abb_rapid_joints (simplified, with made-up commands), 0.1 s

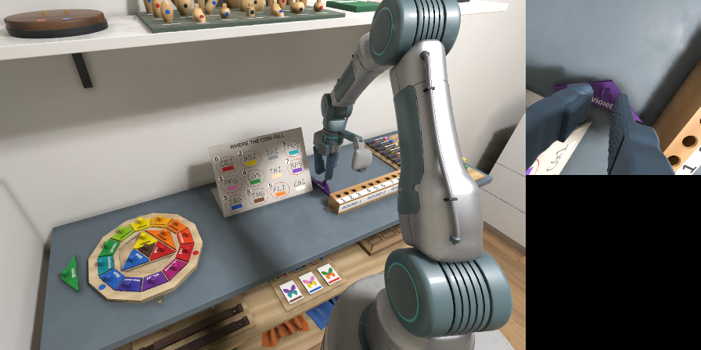R joints 43 37 101 -2 44 -122, 429 -382 875, -4 1 -100, -98 17 4, 22. Torso joints 145. Base. Camera 68 364 1467, 53 -61 -59, -75 -66 1
MoveAbsJ [43.2,36.7,100.6,-1.8,44.4,-121.9], v10, fine, tool0;
g_MoveTo 22.1;
Set_torso [145.4];
Set_base [0.0,0.0,0.0];

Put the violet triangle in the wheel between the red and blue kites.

MoveAbsJ [43.3,38.7,101.1,-1.9,41.9,-121.9], v150, fine, tool0;
Set_base [0.0,0.1,0.0];
